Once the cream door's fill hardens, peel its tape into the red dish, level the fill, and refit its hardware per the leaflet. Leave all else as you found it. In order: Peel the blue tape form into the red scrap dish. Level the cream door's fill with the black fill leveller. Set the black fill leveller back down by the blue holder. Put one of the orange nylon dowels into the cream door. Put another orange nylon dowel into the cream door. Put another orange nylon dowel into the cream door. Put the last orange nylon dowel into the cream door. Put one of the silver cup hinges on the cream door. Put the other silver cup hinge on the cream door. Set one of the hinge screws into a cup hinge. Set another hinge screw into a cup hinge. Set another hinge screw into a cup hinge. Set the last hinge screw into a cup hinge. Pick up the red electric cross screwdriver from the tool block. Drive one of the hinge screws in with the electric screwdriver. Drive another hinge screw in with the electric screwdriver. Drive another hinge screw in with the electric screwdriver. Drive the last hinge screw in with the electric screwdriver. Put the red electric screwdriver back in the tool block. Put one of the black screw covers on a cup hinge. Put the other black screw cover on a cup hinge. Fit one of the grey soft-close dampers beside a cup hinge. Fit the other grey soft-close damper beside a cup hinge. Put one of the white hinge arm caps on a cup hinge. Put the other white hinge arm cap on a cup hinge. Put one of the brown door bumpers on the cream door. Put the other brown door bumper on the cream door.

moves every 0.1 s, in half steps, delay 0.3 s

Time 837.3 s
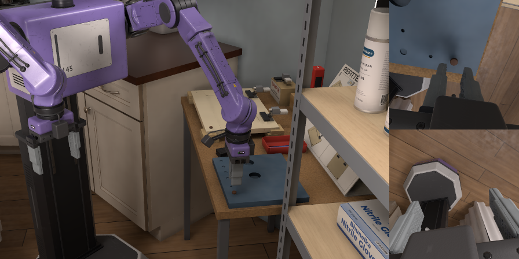C526 R420641495500600500433500425094e365524500 L533675529500600500515500401022e492564576

L499526501
L499514501
hold
L500502500
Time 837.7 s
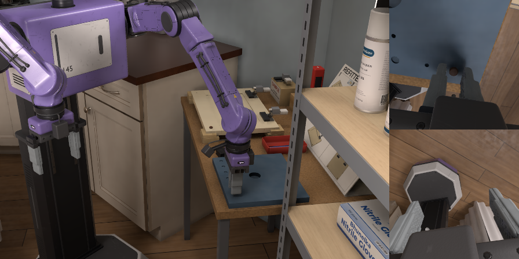C526 R420642495500600500433500425094e365524500 L533682529499600500515500401022e493570575

hold
L500500500500500500494
hold
L500500500500500500494
hold
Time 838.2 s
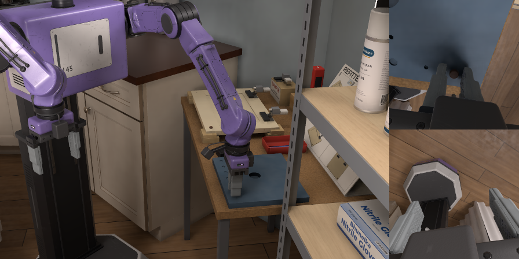C526 R420642495500600500433500425094e365524500 L533683529500600500515500401022e493570575

L500500500500500500496
hold
hold
hold
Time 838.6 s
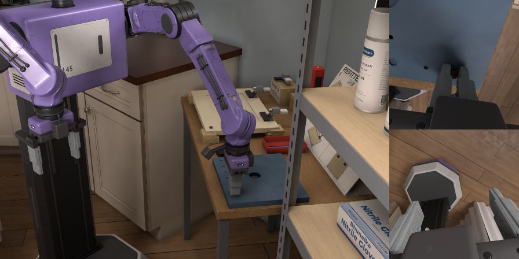C526 R420642495500600500433500425094e365524500 L533683528500600500515500401011e493570575

hold
hold
hold
L499500501
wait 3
L499472501
L499444510
L494416537
L492408571
L488420606
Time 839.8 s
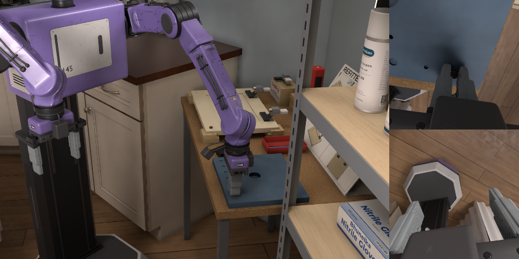C526 R420642495500600500433500425094e365524500 L532682529500600500515500401011e492568575

L485440629
L484462644
L482476651
L481486656
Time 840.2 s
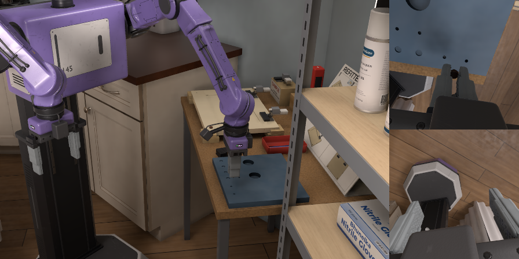C526 R420642495500600500433500425094e365524500 L531669539500600499515499401011e491551581

L481492656
L479498657
L481500656
L479500654
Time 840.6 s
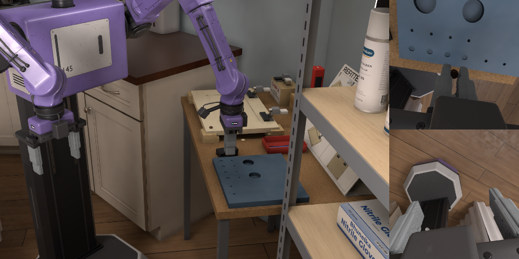C526 R420642495500600500433500425094e365524500 L529665561500600499515499401011e492539592

L479500654
L479500654
L476500654
L476500654
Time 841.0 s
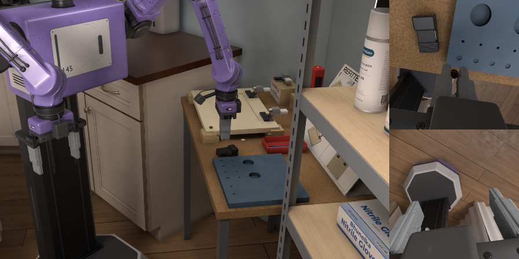C526 R420642495500600500433500425094e365524500 L527664585500600499515499401011e495533605

L476500654
L475502653
L474502654
L474502654
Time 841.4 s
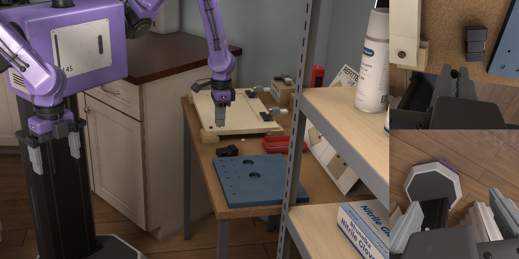C526 R420642495500600500433500425094e365524500 L523664608500600499515499401011e498530620

L474500654
L472500653
L472500653
L471500654
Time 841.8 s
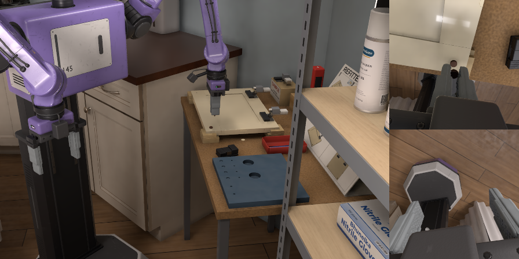C526 R420642495500600500433500425094e365524500 L520665631500600499515499401011e498528637

L471500654
L469500656e472508576
L469500656e485510550
L469500656e497514531
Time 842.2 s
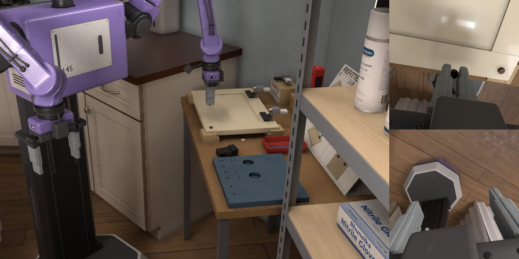C526 R420642495500600500433500425094e365524500 L516665654500600499515499401011e494528654

L472498656e504518527
L472498656e510524530
L472500656e514530534
L471508651e517540542
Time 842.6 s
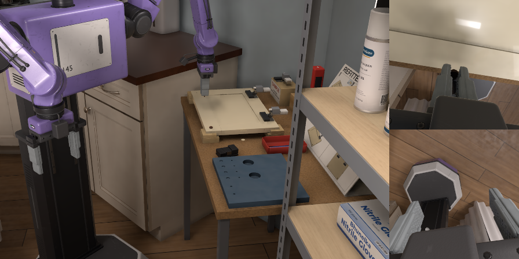C526 R420642495500600500433500425094e365524500 L511665677500600499515499401011e491530662

L474518640e520550545
L481536605e524556544
L487550564e527556535
L493544530
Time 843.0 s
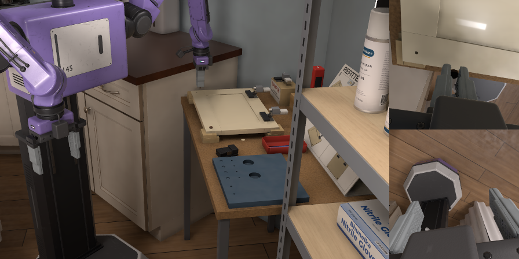C526 R420641495500600500433500425094e365523500 L507665700500600499516499401011e494536668

hold
hold
hold
hold
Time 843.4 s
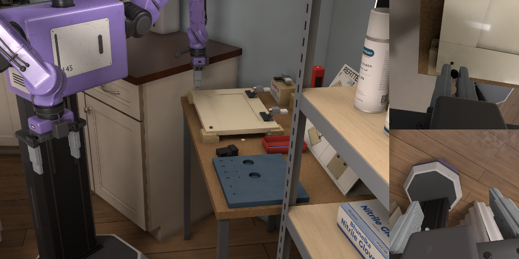C526 R420641495500600500433500425094e365523500 L505672711500600500515500401011e497543673

hold
L500504500
L500510500e507508499
L499516499e511516500
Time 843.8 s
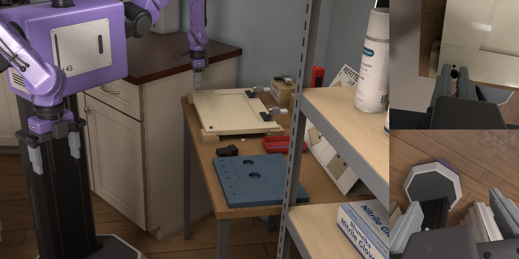C526 R420641495500600500433500425094e365523500 L505673711500600500515500401011e497543673

L499522499e514520503
L500522500e513520504
L500520500e511518503
L499516501e511514500
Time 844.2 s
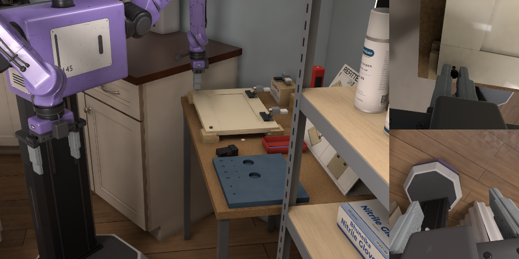C526 R420641495500600500433500425094e365524500 L505675711500600500515500401011e498545673

L500512500e510512499
L500512500e510512499
L500512500e510512499
L500512500e511512497
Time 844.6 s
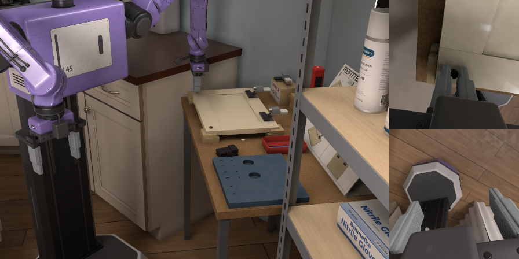C526 R420641495500600500433500425094e365524500 L505677711500600500515500401011e500548673

L500516500
hold
hold
hold
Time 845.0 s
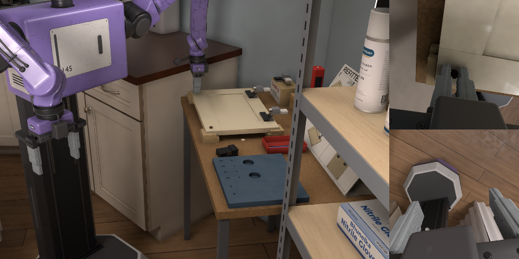C526 R420642495500600500433500425094e365523500 L505678711500600500515500401011e502549673

hold
L500506500
L500500500e508502491
Le507500490
L500498500500500500510
L500498500500500500508
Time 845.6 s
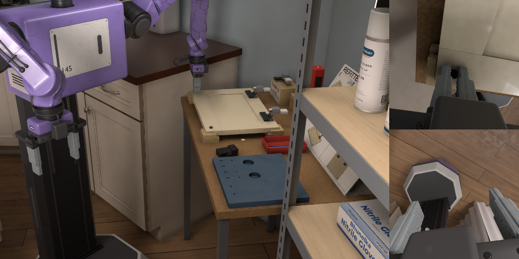C526 R420642495500600500433500425094e365523500 L504678711500600500515500401011e502549672

L500498500
Le507502493
hold
hold
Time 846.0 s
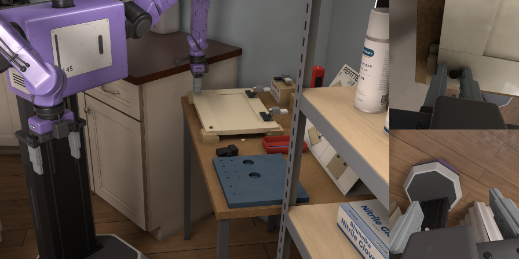C526 R420641495500600500433500425094e365524500 L505678711500600500515500401019e503549671

hold
hold
hold
L499474499e508488477
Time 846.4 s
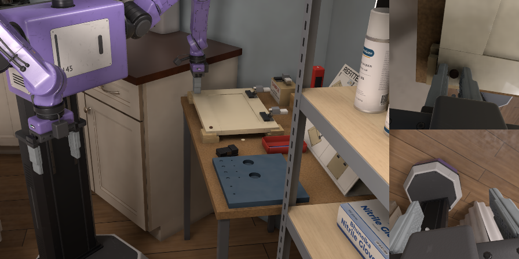C526 R420641495500600500433500425094e365524500 L505678711500600500515500401019e504549670

L499448496500500500516e508470458
L491416483
L484396465500500500521
L474384452
L472384446500500500508
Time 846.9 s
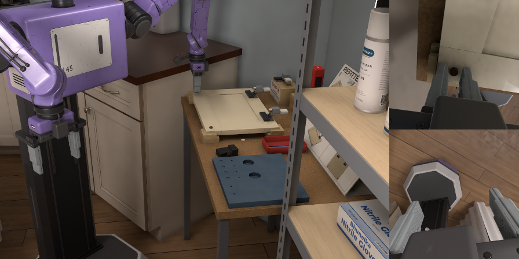C526 R420641496500600500433500425094e365523500 L504674711500600500515500401035e504546666

L473400451
L477422460
L484450473
hold
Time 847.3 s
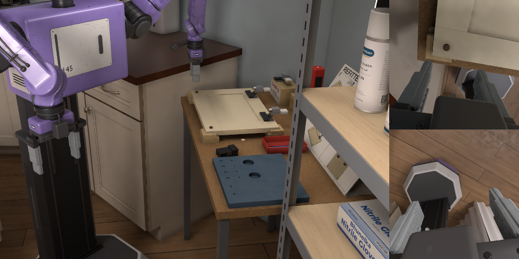C526 R420642495500600500433500425094e365523500 L501657704500600501515501401060e500533652

L497490494
hold
hold
hold
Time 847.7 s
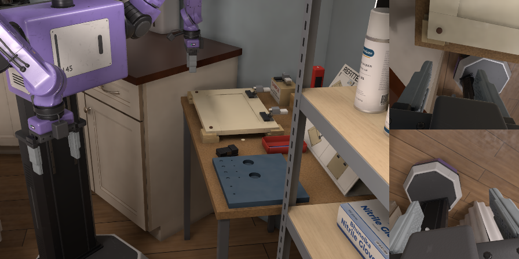C526 R420642495500600500433500425094e365523500 L499649700500600501515500401060e498529646

hold
hold
hold
hold
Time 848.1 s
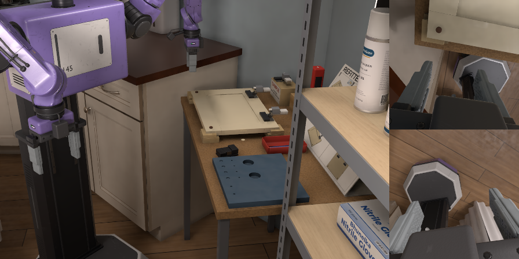C526 R420641495500600500433500425094e365523500 L499648700500600500515500401060e498529646

hold
hold
hold
hold
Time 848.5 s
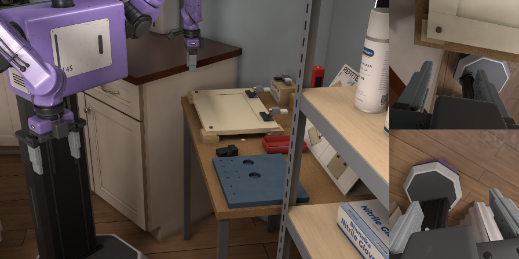C526 R420641495500600500433500425094e365523500 L499648700500600500515500401060e498529646

done
